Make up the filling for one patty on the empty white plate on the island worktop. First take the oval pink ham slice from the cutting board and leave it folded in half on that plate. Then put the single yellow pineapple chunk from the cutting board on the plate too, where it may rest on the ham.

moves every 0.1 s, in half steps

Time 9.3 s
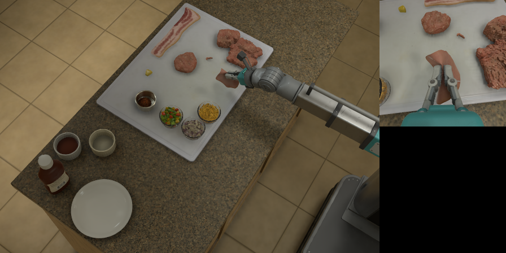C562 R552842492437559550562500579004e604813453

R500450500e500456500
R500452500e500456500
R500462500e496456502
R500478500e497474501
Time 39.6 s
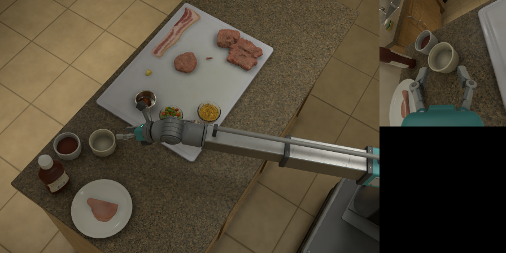C562 R460839430416550522548549573050e525815413

R524500603520508494500
R524500606522508492500
R526500604522508492500
R526498604520508491500
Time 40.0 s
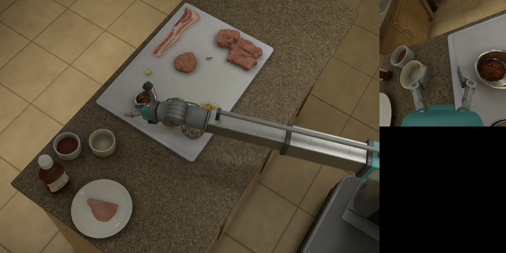C562 R465839452420550535555534576050e528815428

R526500604520508491500
R526500604519508489500
R526500604519508489500
R525498602519506489500
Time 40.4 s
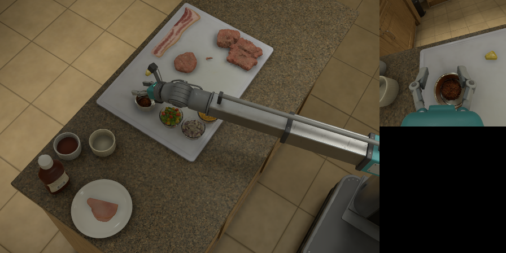C562 R471839475427550546561519577050e530815443

R525498602518506488500
R523500593515506488500
R519500581514506490500
R514498556510506492500
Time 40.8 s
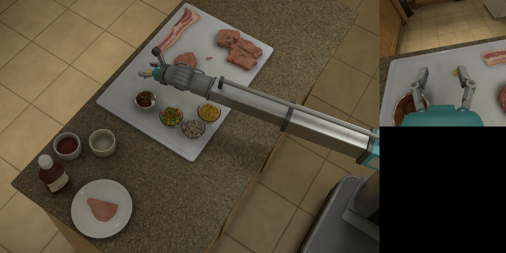C562 R475839495433550555565504576050e531815458

R509498537506504494500
R504498517
R501498506
hold
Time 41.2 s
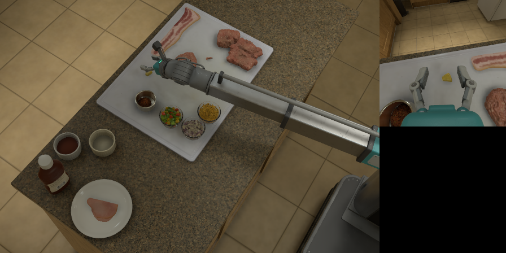C562 R477839500435550557566501575050e531814461

hold
R500506500e499506497
R500518500e499520497
R500534500e498534499
R500546500e498542499
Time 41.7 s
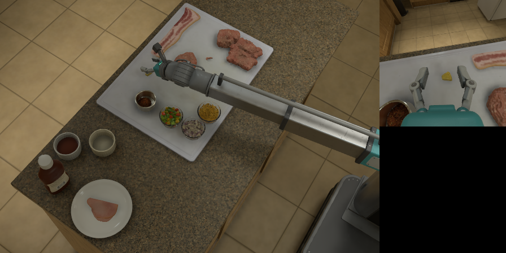C562 R477842500435550557566501575050e531818461

R500552500e497546501
R500550500e498544499
R500542500502500501500e501544498
R501526498e501530498
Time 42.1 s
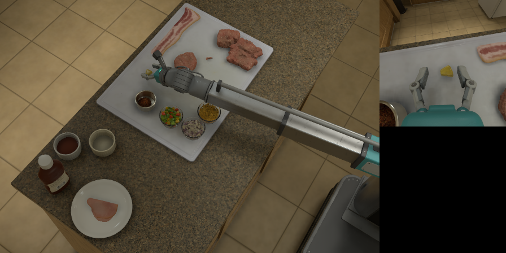C562 R477853500435550557566500575050e531828461

hold
hold
hold
hold
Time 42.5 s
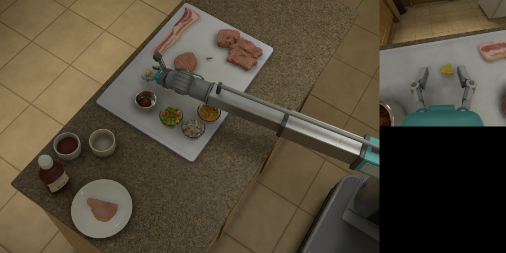C562 R477854500435550557566500575050e531829461

R499500502500498500491
R498500506500494500500
R498500511500486500500
R499504513499482497500
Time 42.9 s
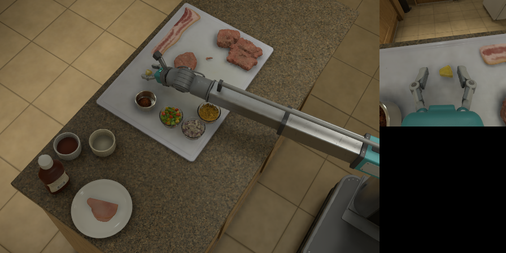C562 R477854502431550553561500579050e532829463

R500512512495486492500
R497520508490490489500
R496518502490494489500
R496514502494498491500
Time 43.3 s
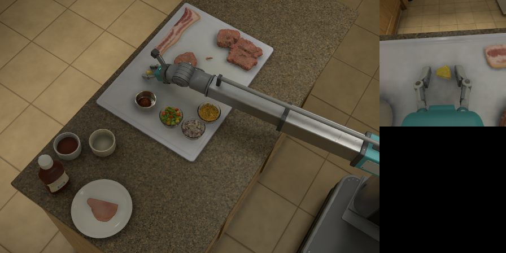C562 R476857503432558545556500583041e532829469

hold
hold
hold
R503500499500500500483
hold
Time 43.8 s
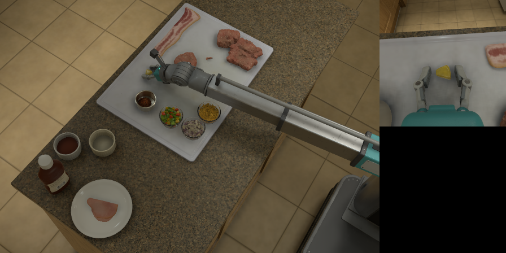C562 R476858503433559545556500583041e531829469

R500500500
hold
hold
hold
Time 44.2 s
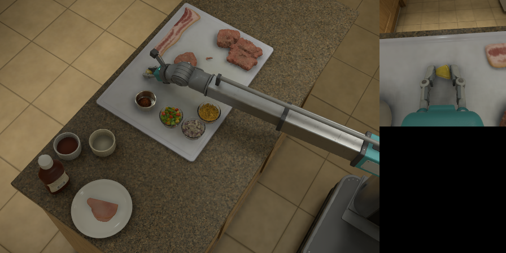C562 R476858503433559545556500583025e531829469

hold
hold
R500496500
R500482500e501484498
R500464500e501466498
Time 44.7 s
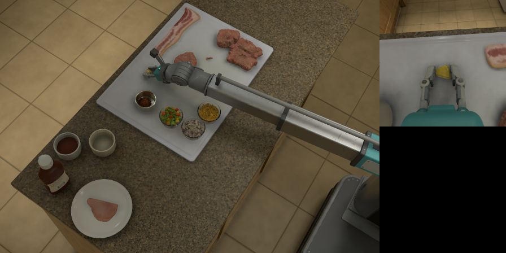C562 R476857503433559545556500583025e531828469

R500450500e501456498
R500444500e502454497
R500446500e502456497
R500452500e501456498
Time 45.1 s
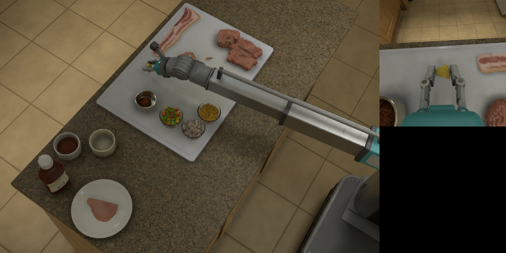C562 R476846503432558545556500583025e531818469

R500464500e497462501
R500482500
hold
hold
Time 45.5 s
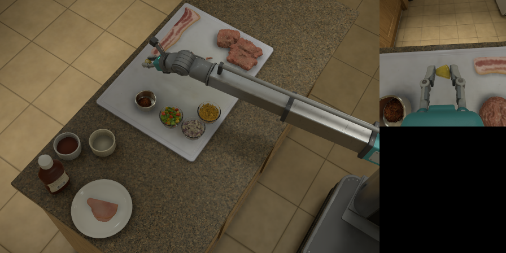C562 R476842503433559545556500583025e531813469

R497498486502500501500
R493496470502498501500
R488496445501494503500
R484494425501492503500
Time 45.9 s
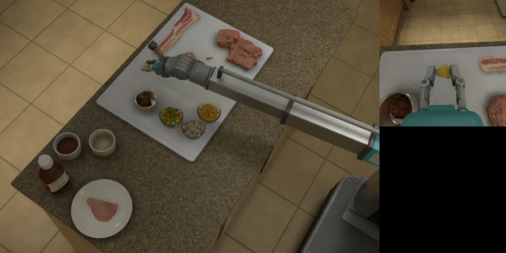C562 R474841497431558544554500584025e531813464

R479494408502492504500
R475494398502490504500
R474494396502490504500
R476494394502490504500
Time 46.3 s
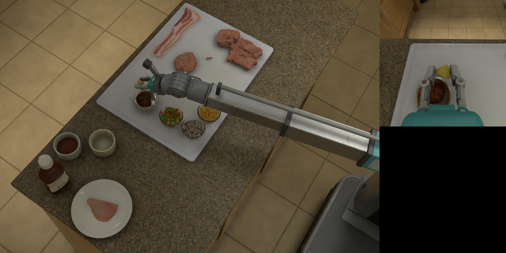C562 R469840476427555540548500588025e528813447

R477496392501488503500
R476498394500488500500
R476498394500490500500
R476500394500490500500
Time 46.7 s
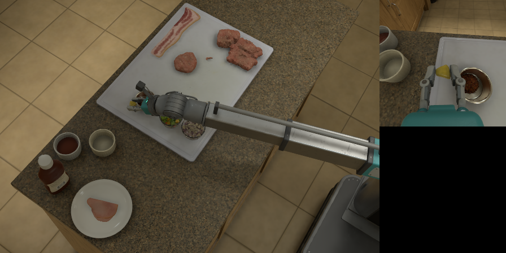C562 R464839452423554535541500591025e526813428

R476500397500488500500
R476500394500488500500
R476500394500490500500
R477500395500490500500
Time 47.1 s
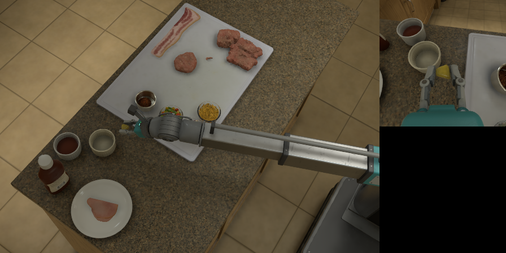C562 R459839429421554529534500594025e522813410

R476500397500490500500
R474498396500490500500
R476498394500488500500
R476500394500488500500
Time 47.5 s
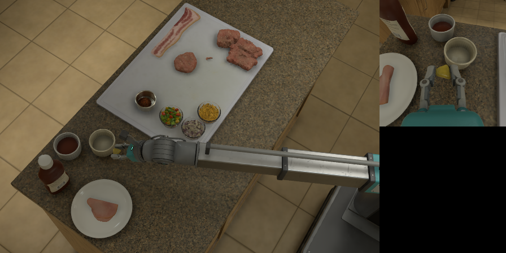C562 R453839407419554522526500596025e518813393

R476500394498490499500
R476500394500490500500
R477498392500488500500
R477498395499488502500
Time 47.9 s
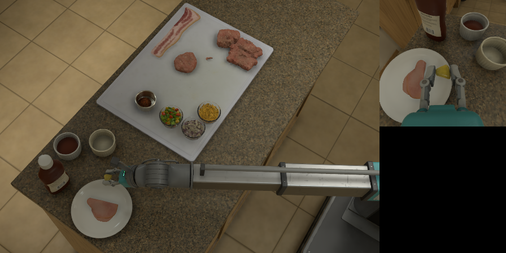C562 R448839383417554516519500598025e514813375

R478500405500490500500
R480500416500492500500
R487500439500494500500
R492498461
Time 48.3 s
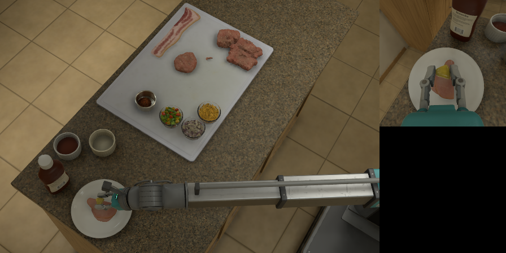C562 R444839366417554511513499599025e510813361

R496498481497498501500
hold
hold
hold
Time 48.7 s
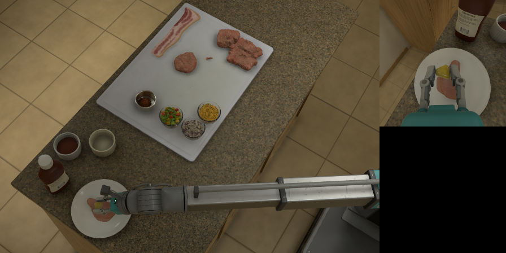C562 R443839363416554510512501599025e510813359

R500502500
R500510500e500510500
R500524500e500526500
R500542500e500538500
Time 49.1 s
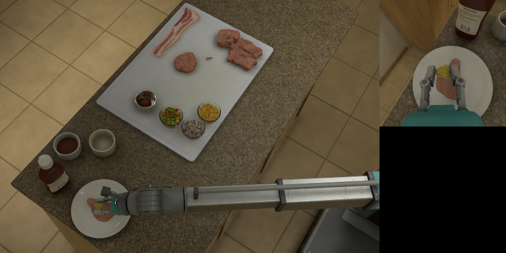C562 R443843363416554510512501599025e509815359

R500552500e497544501
R500556500e496546500
R500554500502500501500e497544501
R500546500e500544500
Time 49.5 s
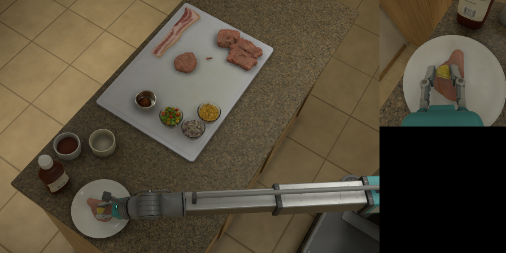C562 R443854363417555510512500599025e509825359

R500530500e504536500
R502512501e504516500
hold
hold
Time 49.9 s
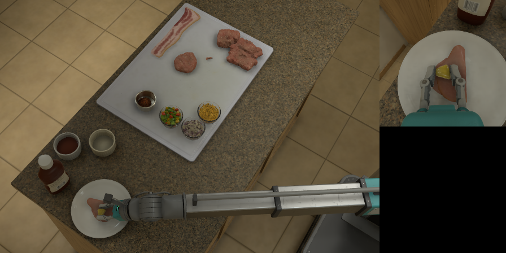C562 R444856363417554510512500599025e509830359

hold
hold
R500504500499500497500
R498508499499500494500
R498510499500500493500
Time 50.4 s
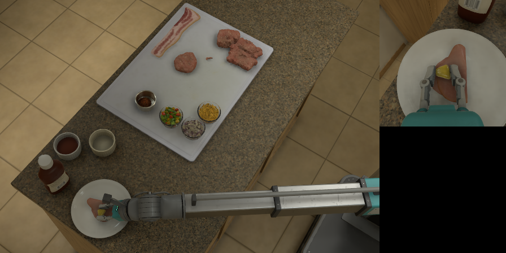C562 R443857363418557510512500599025e509830359

R500510500500500493500
hold
R500502500498500499509
hold
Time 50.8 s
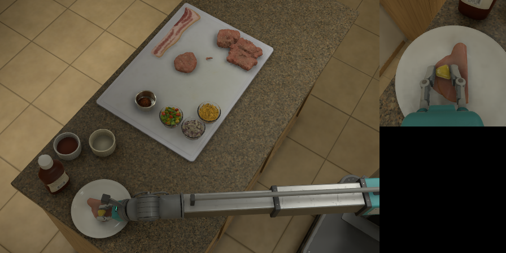C562 R443859363420559509512500599026e508830359

hold
hold
R500498500
R500494500501500506500
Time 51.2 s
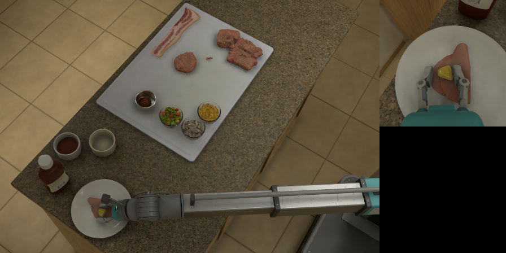C562 R443858363419558510512500599034e508830359

R504486500501500510500
R513478499502500516500
R521472497503500518536
R524476496503500514500
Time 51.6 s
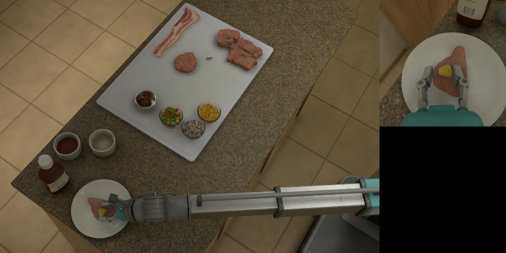C562 R446854363413549510512500599035e513830359

R520486499502500508500
R510494499
hold
hold
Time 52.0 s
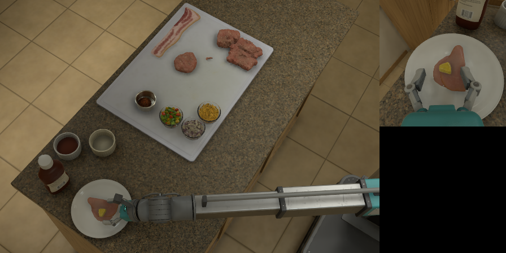C562 R448853363412547511512500599063e516830358

hold
hold
hold
R502496501
R502482501e502484501
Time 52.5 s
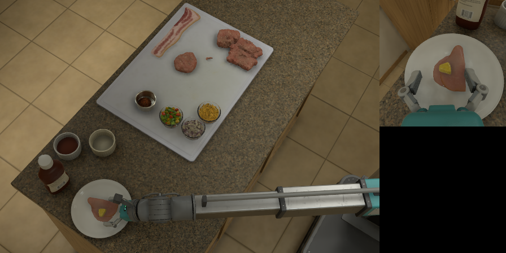C562 R448852363412547511512500599070e517830358

R500466500e500466500
R500450500e500458500
R500444500e503454499
R500442500e503454499
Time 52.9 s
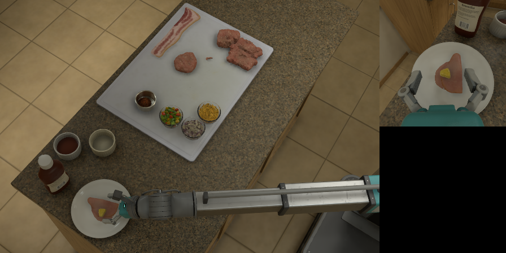C562 R448844363412546511512500599070e517821358

R500448500e502456501
R500458500e497456501
R500474500e497470501
hold
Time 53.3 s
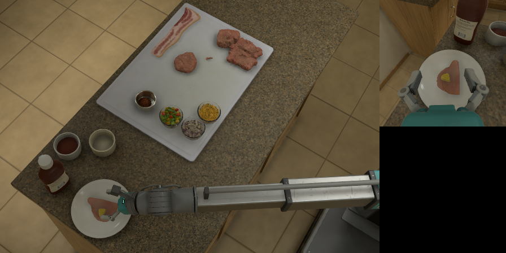C562 R448835363412547511512500599070e517812358

R500502500
hold
hold
hold
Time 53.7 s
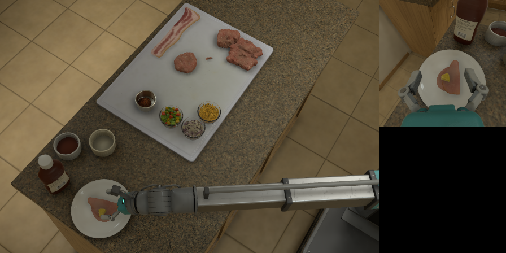C562 R448835363412547511512500599070e517812358

hold
hold
hold
hold
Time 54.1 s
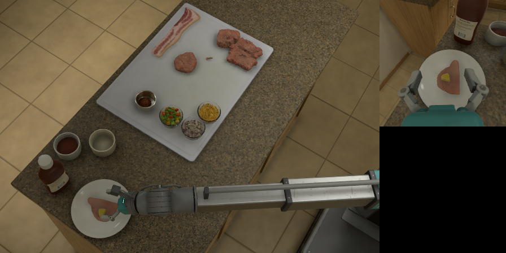C562 R448835363412547511512500599070e517812358

hold
hold
hold
hold
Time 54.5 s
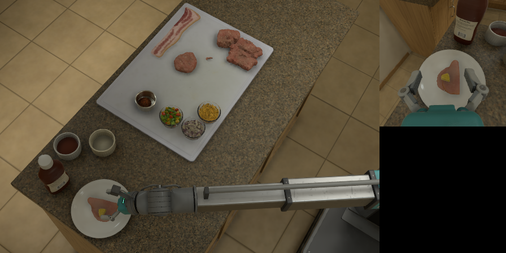C562 R448835363412547511512500599070e517812358

done
